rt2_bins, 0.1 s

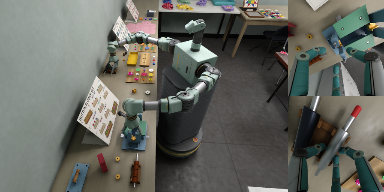R 469 -610 37, 0 0 -100, -87 49 0, 31, tips 0 -40 147, 13 8 147, -13 8 147. L 635 265 169, 0 -3 -100, -49 -87 2, 62, tips 0 39 146, 34 -19 147, -34 -20 147. Base. Camera 830 827 1056, -31 -64 -70, -90 43 0

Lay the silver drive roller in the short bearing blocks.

0 128 128 128 128 128 128 214 128 131 128 126 126 128 130 126 128 128 128 128 128 128 128 143 128 128 128 128 128 128 128 128 128 128 128 128
